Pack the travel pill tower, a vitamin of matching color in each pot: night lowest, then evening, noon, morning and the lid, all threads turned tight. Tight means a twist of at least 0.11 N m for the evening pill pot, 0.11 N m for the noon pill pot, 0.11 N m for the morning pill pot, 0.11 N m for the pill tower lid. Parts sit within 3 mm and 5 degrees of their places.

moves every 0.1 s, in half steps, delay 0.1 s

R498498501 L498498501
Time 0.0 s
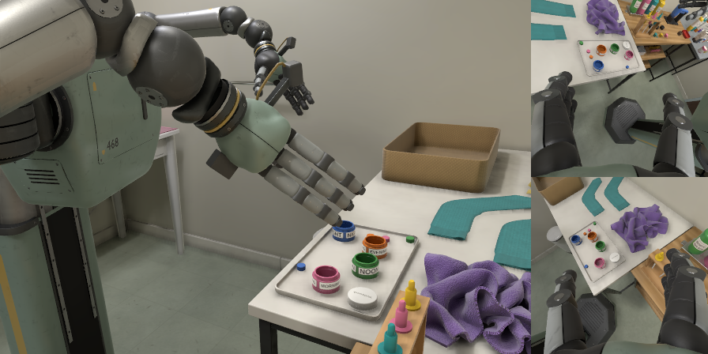C519 R511546383563566541548509413126t500425645i523574647m500574647r477574647e413523308 L508542520523564427423466446126t500576645i523426647m500426647r477426647e411498589

R498496501 L498494501
R497486499e500488500 L497486499e502488499
R497474499e498474501 L497474499e500474500
R497462499e500464500 L498462501e501466502
R497452499e504460500 L498452501e501462502
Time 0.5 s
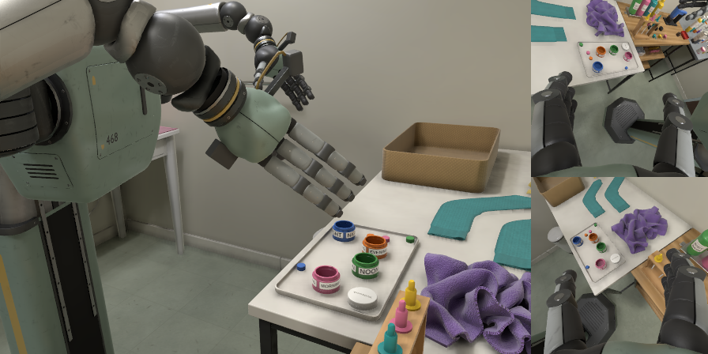C519 R511541383563566541548509413126t500425645i523574647m500574647r477574647e413518309 L508537520523564427423466446126t500576645i523426647m500426647r477426647e410493589

R498452501e504460500 L497452499e500460500
R498460501e502462499 L497460499e500462500
R498462501e502464499 L498462501e503464501
R496464501e500464500 L498464501e503462501
R496460501e500462500 L498460501e500460500
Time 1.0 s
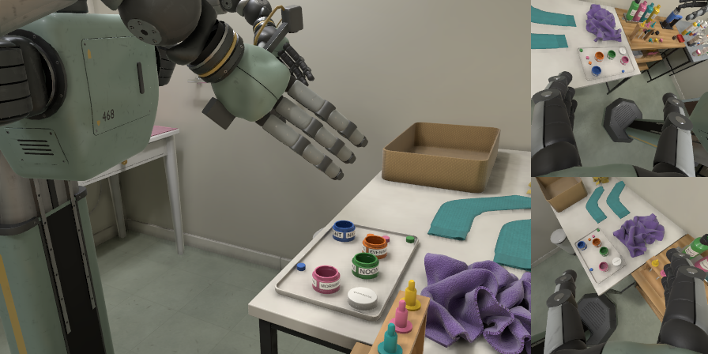C519 R511530383562566541548509413126t500425645i523574647m500574647r477574647e413508309 L508526520523564427423466446126t500576645i523426647m500426647r477426647e411483589

R497462499e500464500 L496462500e500464500
R497464499e500464500 L497462499e501464502
R498462501e500462500 L497462499e503462501
R498458501e500460500 L498460501e503460501
R497458499e500460500 L498458501e500460500
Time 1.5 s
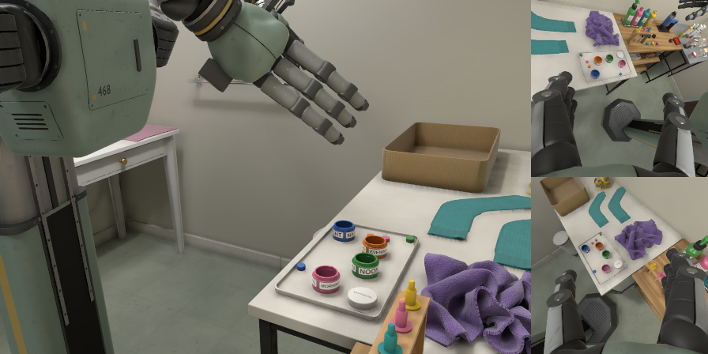C519 R511519383563566541548509413126t500425645i523574647m500574647r477574647e413497309 L508515520523564427423466446126t500576645i523426647m500426647r477426647e411472589

R497460499e502462499 L498460501e500462500
R498464501e502466499 L496464500e501464502
R498462501e500462500 L497460499e501460502
R498460501e500460500 L498460501e503458501
R497466499e496460500 L498468501e503458501
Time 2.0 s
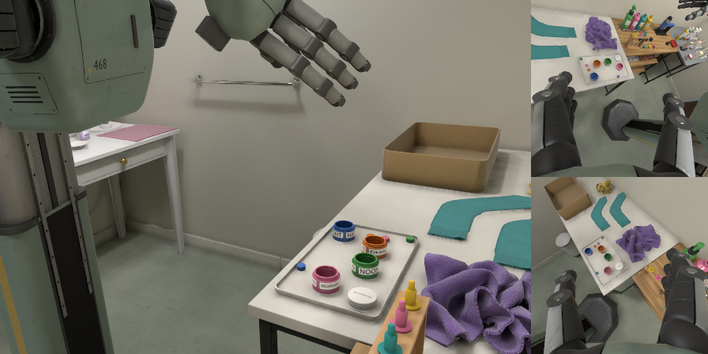C519 R511509383563566541548509413126t500425645i523574647m500574647r477574647e413486309 L508505520523564427423466446126t500576645i523426647m500426647r477426647e410462589

R496480500e496474500 L497482499e503472501
hold
hold
L498496501
hold
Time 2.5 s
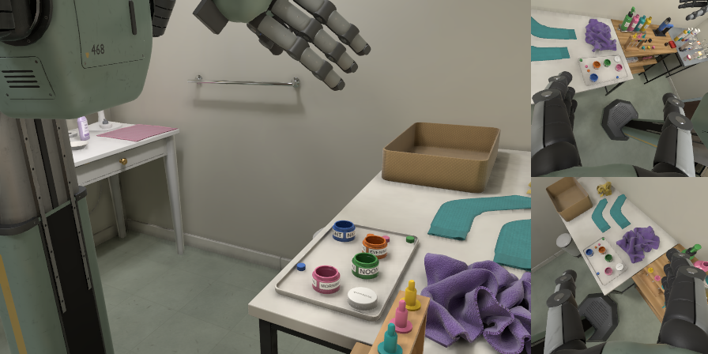C519 R511507383562566541548509413126t500425645i523574647m500574647r477574647e413483308 L508503520523564427423466446126t500576645i523426647m500426647r477426647e411458589

hold
Li500499500r500499500
R498498501 Li500493497r500493497
Li500486493r500486493
Li500482490r500482490
Li500479486r500479486
Li500484489r500484489
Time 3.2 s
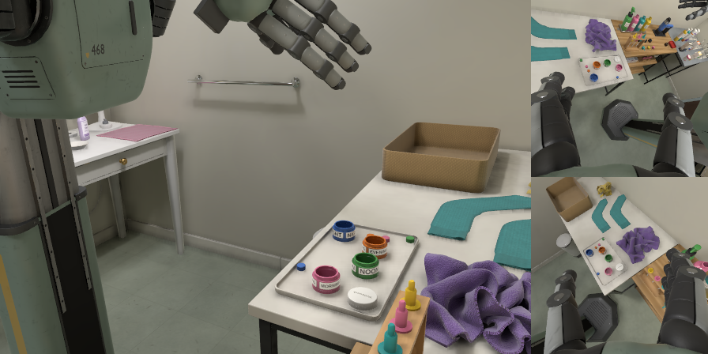C519 R511507383563566541548509413126t500425645i523574647m500574647r477574647e413483309 L508502520523564427423466446126t500576645i523411639m500426647r477411639e411458589

Li500490492r500490492
Li500495496r500495496
hold
L497498499t500497500m500503500
L496498495498498501500t500494500m500506500
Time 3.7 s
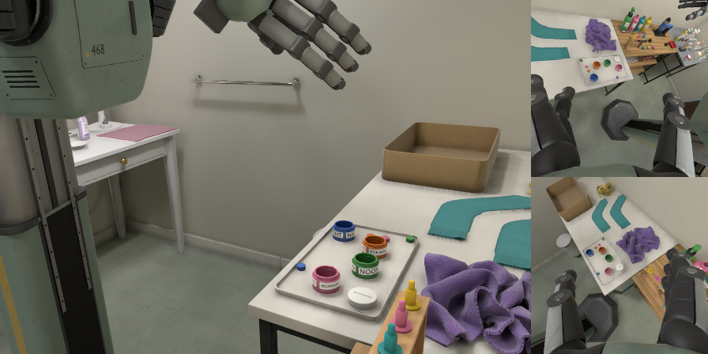C519 R511506383562566541548509413126t500425645i523574647m500574647r477574647e413483309 L508502520523564427423466446126t500576645i523398629m500426647r477398629e411458589

L496500491497496503500t500491500m500509500
L498502484496494508500t500489500m500510500
L499506475495490510500t500490500m500511500
L498512467493486515500t500492500m500511500
L498520460493484520500t500494500m500511500
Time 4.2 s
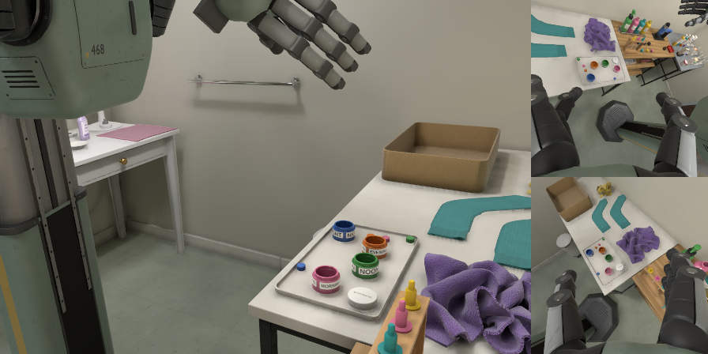C519 R511506383563566541548509413126t500425645i523574647m500574647r477574647e413483309 L508504516523563426429459443105t500563646i523398629m500440647r477398629e413460590

L499530451496484523500t500494500m500511500
L502538444499484526500t500494499m500511500
L503548435502484529500t500493499m500511500
L503556428504484528500t500492499m500512500
L502564426508486527500t500492500m500512500
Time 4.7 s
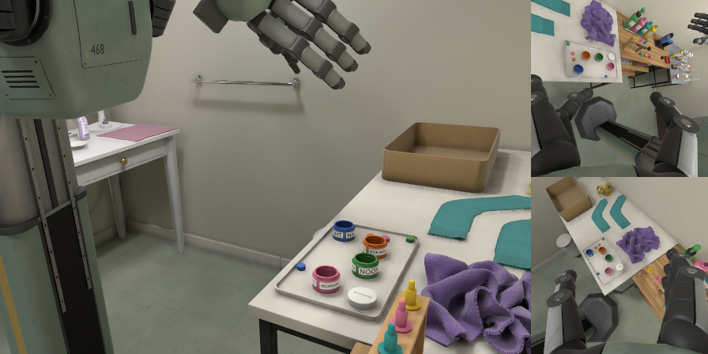C519 R511506383563566541548509413126t500425645i523574647m500574647r477574647e413483309 L509515501518567429451443434081t500554645i523398629m500456647r477398629e431465594

L500568427514490525500t500491500m500512500
L501568435516492520500t500491500m500512500
L502566442516494515500t500491500m500505500
L503572439518496513500t500491500m500505500e645620443
L502584431523498511500t500490500m500504500e645590420
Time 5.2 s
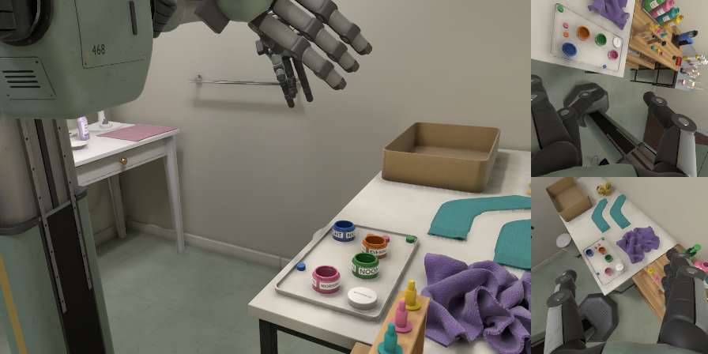C519 R511507383562566541548509413126t500425645i523574647m500574647r477574647e413483309 L510534482509579439468444423055t500543645i523398629m500470647r477398629e470492588

L501592423528500507500t500489500e641562402
L499598417529502504500t500488500e632534386
L499600417529504498500t500494499i500501501m500510497r500501501e616510382
L498602422531506491500t500499500i500500499m500500499r500500499e604496373
L496598433529508485500t500498500i500500499m500499500r500500499e586484371
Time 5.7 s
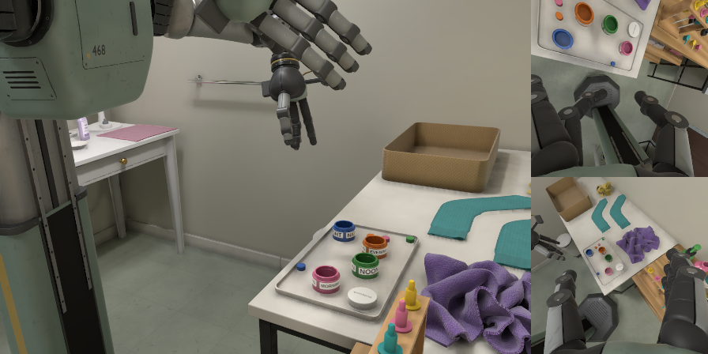C519 R512506382563566541548509413126t500425645i523574647m500574647r477574647e413483308 L511561462505592462468466412035t500530645i523398630m500478646r477398630e504500557

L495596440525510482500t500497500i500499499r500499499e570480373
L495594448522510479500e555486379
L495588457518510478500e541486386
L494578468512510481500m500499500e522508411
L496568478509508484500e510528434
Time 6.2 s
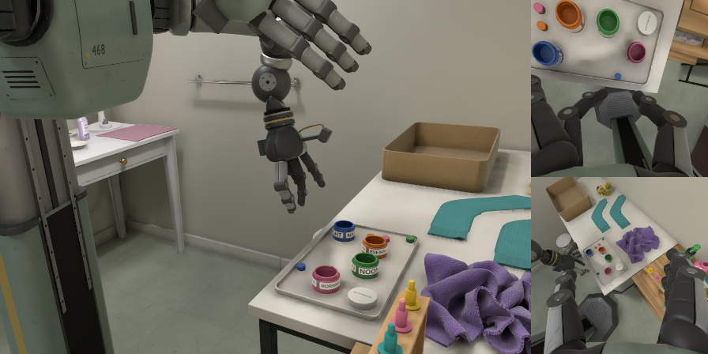C519 R511507382563566541548509413126t500425645i523574647m500574647r477574647e412483308 L511587448520596481455492411036t500528645i523397629m500475646r477397629e517497527

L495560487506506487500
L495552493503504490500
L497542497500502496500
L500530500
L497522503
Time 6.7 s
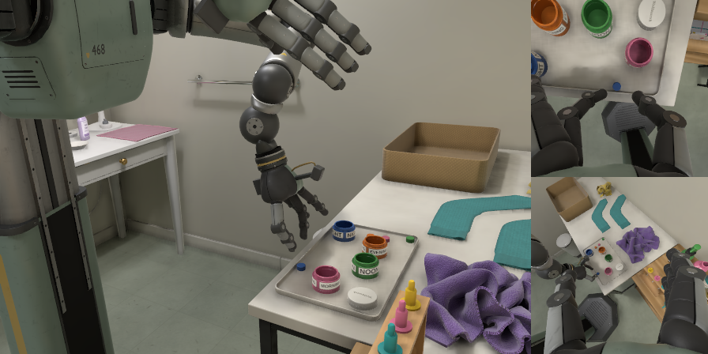C519 R511507382563566541548509413126t500425645i523574647m500574647r477574647e412483308 L511601444528595484451500413037t500528645i523397629m500474646r477397629e517506520

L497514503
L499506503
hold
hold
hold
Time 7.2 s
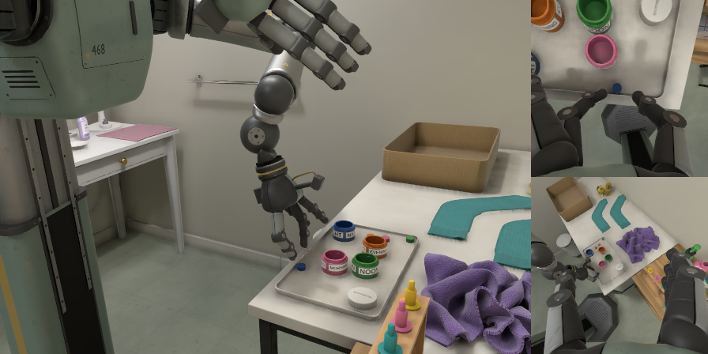C519 R511507382563566541548509413126t500425645i523574647m500574647r477574647e412483308 L511604445528595484451500413037t500528645i523397629m500474646r477397629e516507520

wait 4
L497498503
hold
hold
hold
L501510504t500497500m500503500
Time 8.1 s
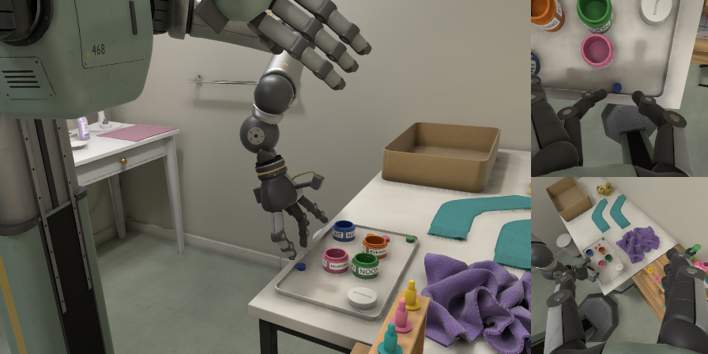C519 R511507382563566541548509413126t500425645i523574647m500574647r477574647e412483308 L511604445528595484451500413037t500528645i523397629m500474646r477397629e516507520

L504522505t500497499i500501501m500504499r500501501
L505528507t500499500m500501500
L504530505t500499500m500501500
L501528504t500496499i500502502m500505499r500502502
L499522503t500499500i500499500m500500501r500499500
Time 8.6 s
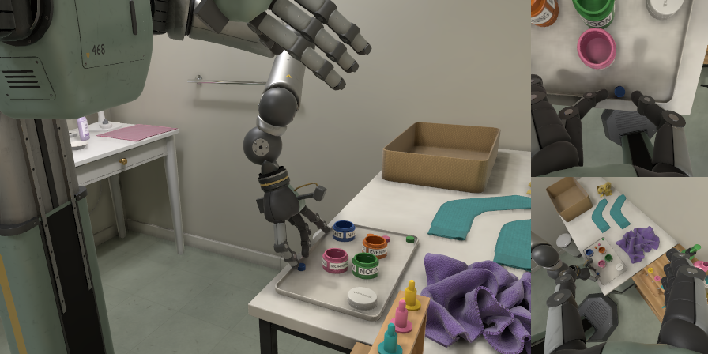C519 R511507382563566541548509413126t500425645i523574647m500574647r477574647e412483308 L512611445528595484451500413031t500526645i523398630m500477646r477398630e515511521

L499516503t500498500m500502500
L499510503t500500501m500498501
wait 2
L499506503m500498501
Lt500501500
Lm500498501
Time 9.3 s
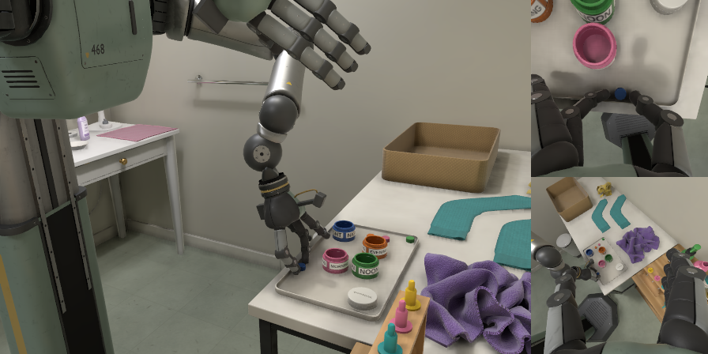C519 R511507382563566541548509413126t500425645i523574647m500574647r477574647e412483308 L512613445528595484451500413028t500524645i523398630m500478646r477398630e515512522

hold
L499504503t500499500m500499501
L499502503t500496501m500503501
L499500503
Lt500496500m500504500
Lt500494500m500505500
Lt500494500m500505500
Lm500504500
Lt500494500m500505500
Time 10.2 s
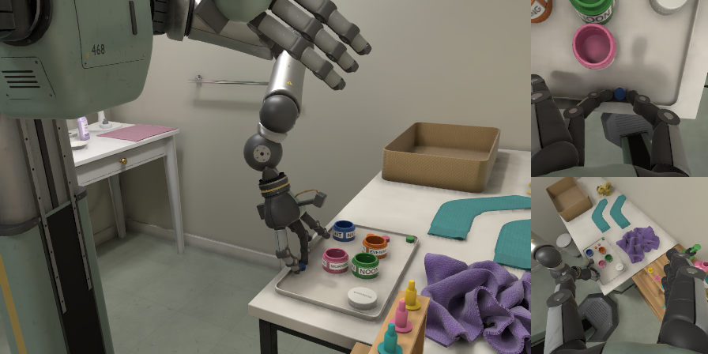C519 R511506382563566541548509413126t500425645i523574647m500574647r477574647e412483308 L512613445528595484451499413017t500518645i523398630m500484646r477398630e515512522

L500502504502500499500t500494499m500505500
Lt500494499m500502500
Lt500496498m500504498
Lt500494497i500503502m500508496r500503502
L500502504t500495498i500506505r500506505
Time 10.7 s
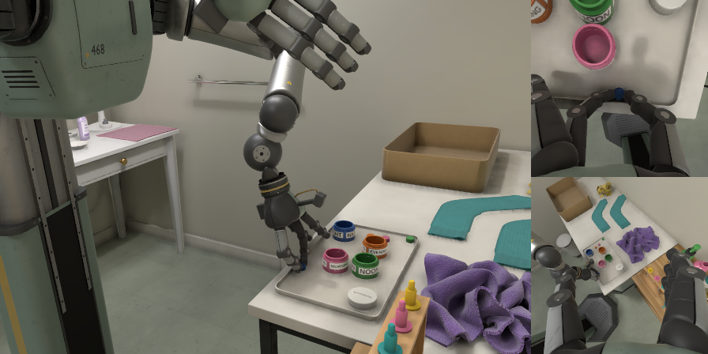C519 R511506382563566541548509413126t500425645i523574647m500574647r477574647e412483308 L512613445528595484451500413012t500515645i523399631m500486646r477399631e515512521

L499496503t500494498i500507506m500509497r500507506
L500488504i500505503r500505503
L507474512500498500500t500495498i500502502m500507498r500502502
L518462525500494500500t500496499i500500499m500505499r500500499
L535454547500492500500i500502501r500502501
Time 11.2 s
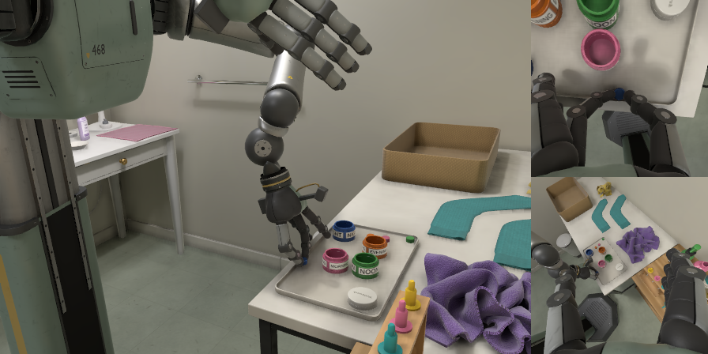C519 R511507382563566541548509413126t500425645i523574647m500574647r477574647e412483308 L514609448528595485453500412012t500515645i523407637m500486647r477407637e515509524

L554450569500490500500i500501501r500501501
L572466588500488500500i500502501m500506498r500502501
L582486599500488500500
L576500595500488500500i500500499r500500499
L561504577499490498500t500497499i500499500r500499500
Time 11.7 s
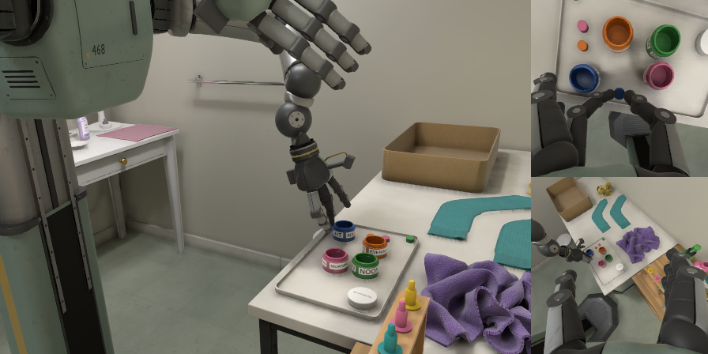C519 R511506383563566541548509413126t500425645i523574647m500574647r477574647e412483308 L533602471529595488462500407012t500515645i523410638m500486647r477410638e510501547

L541506553499492498500e484490532
L525508531500494500500
L512506515500496500500i500498498r500498498
Li500496497r500496497
hold
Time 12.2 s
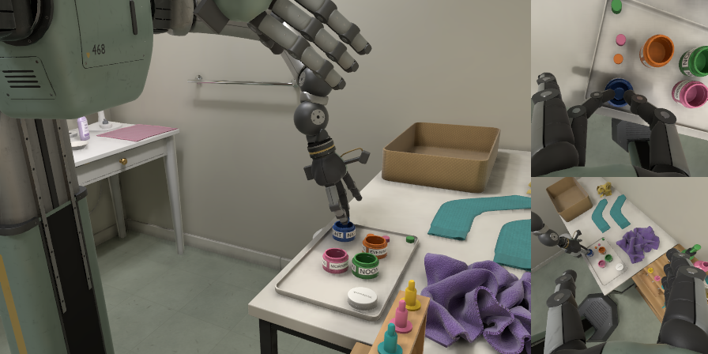C519 R511507382563566541548509413126t500425645i523574647m500574647r477574647e412483308 L540604479530595489467500406012t500515645i523408638m500486647r477408638e507499552

hold
hold
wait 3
L496498500
L491500499
L492502501
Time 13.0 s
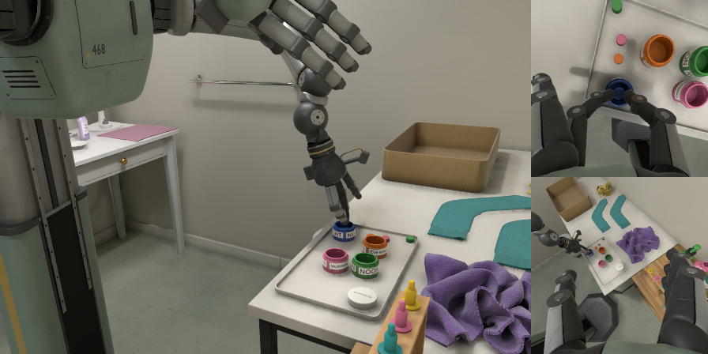C519 R511506382563566541548509413126t500425645i523574647m500574647r477574647e412483308 L539604478530595489467500406012t500515645i523404635m500486647r477404635e507499552

L494506500
L496506501
L498506501
L498504501
hold
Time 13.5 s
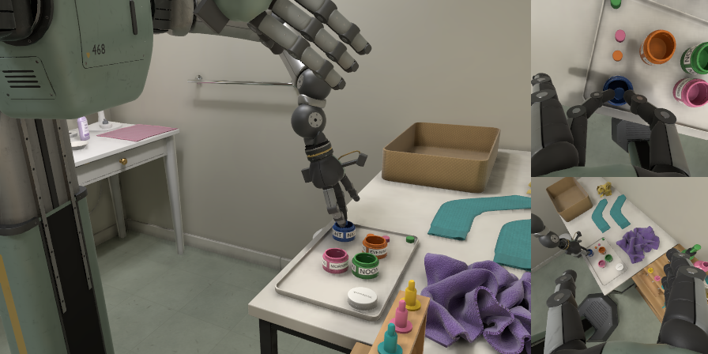C519 R511506382563566541548509413126t500425645i523574647m500574647r477574647e412483308 L538605478530595489467500406012t500515645i523404635m500486647r477404635e507500552

hold
Lt500501500m500498500
Lt500501500
Lt500500501
Lt500500501m500498499
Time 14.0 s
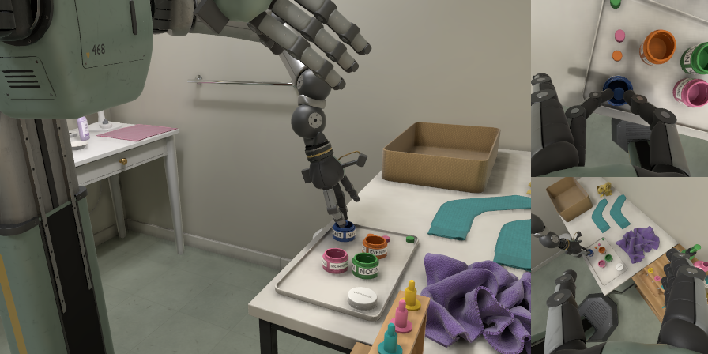C519 R511506382563566541548509413126t500425645i523574647m500574647r477574647e412483308 L538605478530595489467500406015t500515645i523404635m500483647r477404635e507500552

Lt500500501
Lt500501500
Lt500501500m500498500
Lm500497500
hold
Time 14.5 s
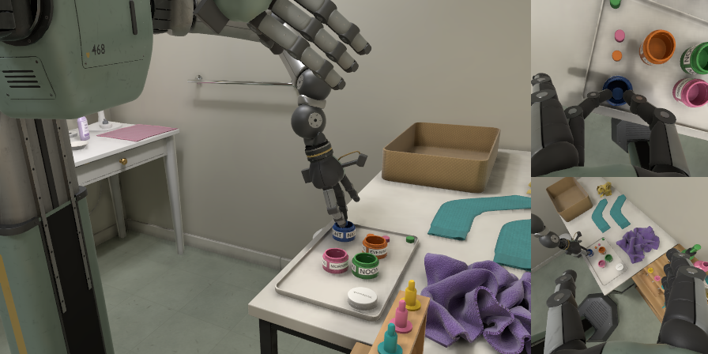C519 R511506382563566541548509413126t500425645i523574647m500574647r477574647e412483308 L538605478530595489467500406017t500515645i523404635m500481646r477404635e507500552

Lm500497500
Lm500497500
Lm500497500
Lt500507500i500493494m500503500r500493494
L499496503t500512500m500500501
L499492503t500517499i500496496m500496500r500496496
L498490501t500512500i500497497r500497497
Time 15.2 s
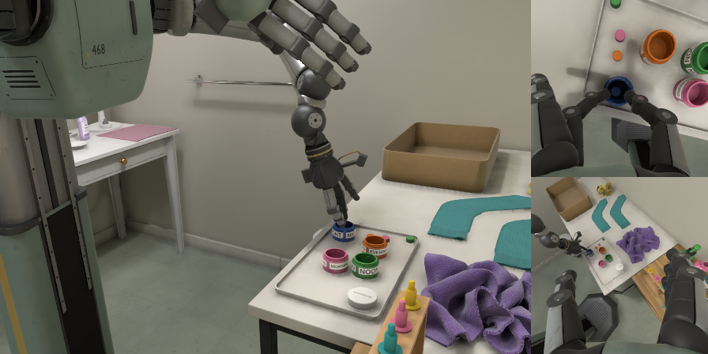C519 R511507382562566541548509413126t500425645i523574647m500574647r477574647e412483308 L538605478530595489467500406025t500521645i523399631m500478647r477399631e507500552

L498490501t500505500
hold
hold
Lt500499500
hold
hold
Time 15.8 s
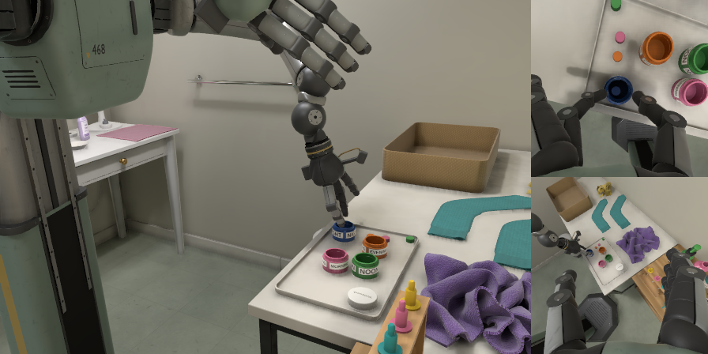C519 R511506382563566541548509413126t500425645i523574647m500574647r477574647e412483308 L538604478530595489467500406037t500528645i523397629m500474646r477397629e507499552

L502498510503500507500t500504500m500496500
L508498521506500517500t500507500m500492500
L517498534511500528500t500511500m500489500
L521500544514502537500t500511500m500489500
L519498538511500534500
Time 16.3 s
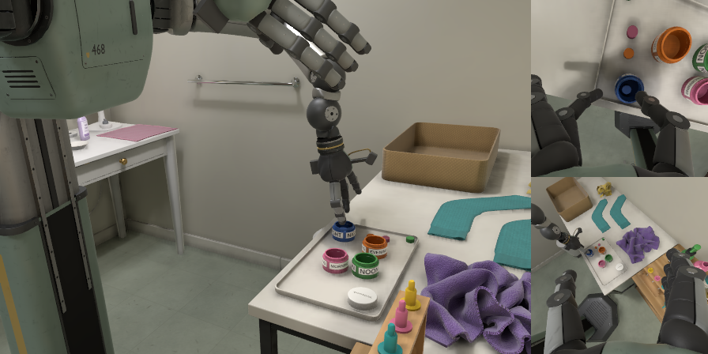C519 R511506382563566541548509413126t500425645i523574647m500574647r477574647e412483308 L541604485511599496466500406055t500536645i523397629m500464646r477397629e509497549

L512496525508500522500
L503498514504500511500t500503500
hold
L499508503
L498518501
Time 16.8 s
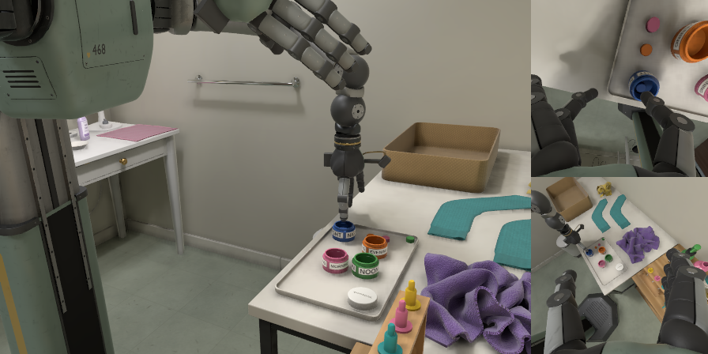C519 R511506382563566541548509413126t500425645i523574647m500574647r477574647e412483308 L543604489500600500467500406064t500541645i523397629m500460646r477397629e511497546

L498522501
L498518501
L498512501
L498508501
hold
